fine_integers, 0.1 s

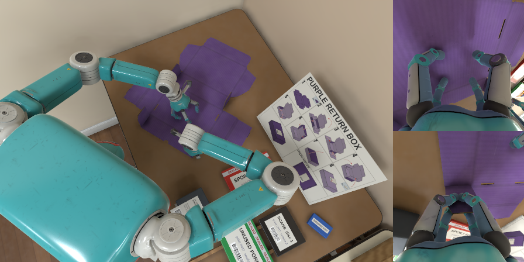R 334 -158 68, 11 0 -99, 72 -69 8, 7, tips 0 -9 124, 8 0 125, 0 12 124, -12 0 124. L 458 -37 27, 0 -41 -91, 71 -64 29, 69, tips 0 42 123, 41 0 123, 0 -41 123, -41 0 123. Base. Camera 122 -297 1018, 28 18 -94, 53 -85 -1
33373,-15751,6775,28472,12088,1510,746,0,-891,12404,800,0,12474,0,1195,12423,-1174,0,12427,45797,-3657,2715,25304,10653,-2220,6934,0,4157,12329,4082,0,12306,0,-4118,12307,-4108,0,12318,0,0,0

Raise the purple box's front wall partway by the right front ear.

33481,-15776,6683,28480,12095,1487,0,0,446,11743,-624,0,11509,0,-582,11458,545,0,11459,45720,-3633,1398,25191,10646,-2294,7340,0,4172,12330,4777,0,12409,0,-4517,12508,-4058,0,12316,0,1,-5
